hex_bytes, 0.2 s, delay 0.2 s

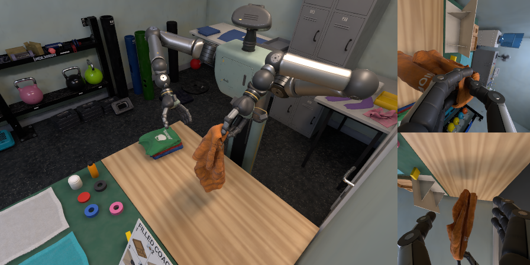R -84 714 878, 36 64 -68, 77 22 61, 110, tips 0 -65 145, 23 63 146, 0 63 147, -23 63 146. L 114 534 612, -57 62 -55, -44 -79 -44, 0, tips 0 10 145, 23 7 143, 0 -7 149, -23 1 144. Base. Camera 1824, 2 66 75, 100 -3 0

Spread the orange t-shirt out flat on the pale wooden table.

8008008008008008001F5800800800800800800800800800800800800800800800800800800FFF800800800800800800800800800800800800800800800
